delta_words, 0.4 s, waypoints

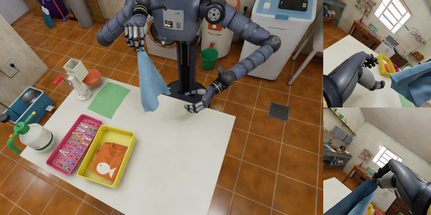R -140 487 586, -7 70 -72, -8 -72 -69, 0, tips 14 45 124, 22 51 126, 5 52 126, -12 46 122, -28 49 110. L 31 774 519, -97 22 8, 8 -1 100, 58, tips 15 -10 124, 21 -83 125, 4 -83 125, -13 -83 122, -27 -86 109. Base. Camera 1879, -10 84 53, 99 12 0

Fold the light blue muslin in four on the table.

R down 1 tipaway 1 cw 1t505532482i496479490m500489494l500500500 L left 20 up 3 away 13 cw 4 tipleft 5t500501500i500500500r500500500l499500500 B500500500
